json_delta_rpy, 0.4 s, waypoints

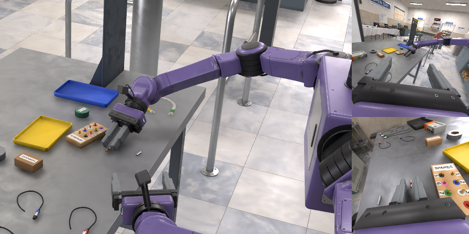R 656 -127 18, 29 83 -47, 95 -33 0, 22. L 481 279 197, 35 -93 -7, -93 -35 1, 94. Camera 285 1258 894, 12 -87 -48, -98 -18 9

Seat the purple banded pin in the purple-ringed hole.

{"right": {"position": {"x": 0.3, "y": 0.3, "z": -0.2}, "grip": 0.00}, "left": {"position": {"x": -0.1, "y": 0.1, "z": 0.1}}}
